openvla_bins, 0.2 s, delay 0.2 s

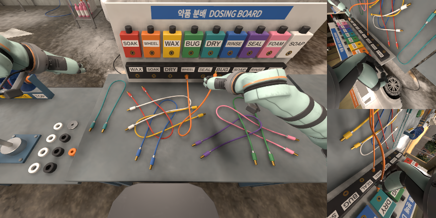R 199 -111 461, 36 -42 84, -92 -2 38, 5, tips 14 36 103, 14 53 93, 3 54 107. L -301 -131 405, -42 -21 88, -91 10 -41, 0, tips 15 -31 90, 15 -47 92, 5 -36 62. Base. Head 0 45. Camera 1327, 0 -58 -81

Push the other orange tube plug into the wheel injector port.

90 130 109 128 114 110 0 128 128 128 128 128 128 128 128 128 128 128 128 128 128 128 0 128 128 128 128 128 128 128 128 128 128 128 128 128 128
